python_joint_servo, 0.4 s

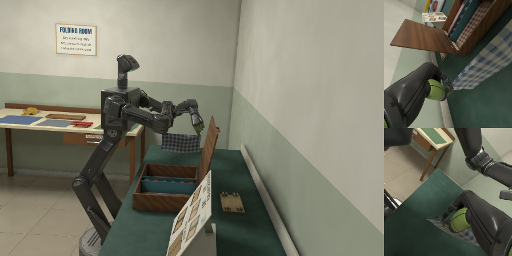R joints 79 21 -80 120 83 -63 0, 291 77 231, 1 1 -100, -14 99 1, 0, tips 15 29 124, 18 43 123, 6 45 63, -10 43 56, -22 42 51. L joints 58 38 -50 105 70 -71 -37, 520 101 230, 39 6 -92, -13 99 1, 0, tips 16 -41 123, 16 -56 124, 6 -45 62, -10 -43 56, -22 -42 51. Torso joints 476. Base. Camera 688 -2040 777, -10 97 -23, 99 12 6
right.servo_j([1.375, 0.362, -1.404, 2.102, 1.449, -1.096, 0.004])
right.gripper.move(0.000)
right.move_thumb(0.015, 0.029, 0.124)
right.move_index(0.018, 0.043, 0.123)
right.move_middle(0.006, 0.045, 0.063)
right.move_ring(-0.010, 0.043, 0.056)
right.move_little(-0.022, 0.042, 0.051)
left.servo_j([1.011, 0.664, -0.864, 1.834, 1.217, -1.243, -0.638])
left.gripper.move(0.000)
left.move_thumb(0.016, -0.041, 0.123)
left.move_index(0.016, -0.056, 0.124)
left.move_middle(0.006, -0.045, 0.062)
left.move_ring(-0.010, -0.043, 0.056)
left.move_little(-0.022, -0.042, 0.051)
torso.move(0.476)
base.move(0.000, 0.000, 0.000)

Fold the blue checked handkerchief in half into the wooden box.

right.servo_j([1.372, 0.357, -1.406, 2.091, 1.444, -1.093, 0.005])
right.move_thumb(0.016, 0.042, 0.120)
right.move_index(0.019, 0.035, 0.119)
right.move_ring(-0.011, 0.042, 0.056)
left.servo_j([1.009, 0.665, -0.863, 1.822, 1.223, -1.239, -0.651])
left.move_thumb(0.017, -0.048, 0.120)
left.move_index(0.017, -0.049, 0.121)
left.move_middle(0.006, -0.044, 0.063)
left.move_ring(-0.011, -0.042, 0.056)
base.move(-0.040, -0.052, -0.002)
